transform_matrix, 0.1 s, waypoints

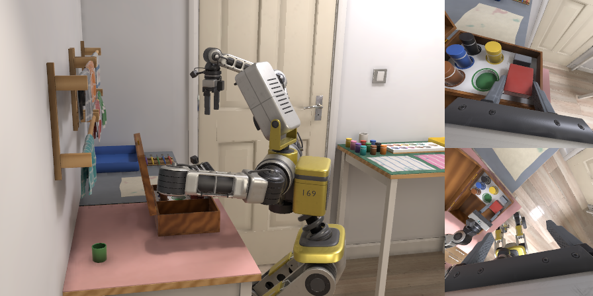R 357 -189 377, 0 0 -100, 0 -100 0, 110. L 370 -47 77, 38 -69 -62, -88 -48 0, 52. Base. Camera -196 1631 716, 26 -93 -25, -96 -27 2
right matrix: 1.000 0.001 0.000 0.357 0.001 -1.000 0.000 -0.189 0.000 0.000 -1.000 0.377; gripper: 0.110
left matrix: 0.298 -0.877 0.377 0.370 -0.540 -0.481 -0.691 -0.047 0.787 0.002 -0.617 0.077; gripper: 0.052
base: 0.000 0.000 0.000

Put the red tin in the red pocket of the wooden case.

right matrix: 1.000 0.000 0.000 0.356 0.000 -1.000 -0.001 -0.189 0.000 0.001 -1.000 0.377
left matrix: 0.298 -0.876 0.379 0.370 -0.537 -0.482 -0.692 -0.047 0.789 0.003 -0.614 0.074; gripper: 0.047
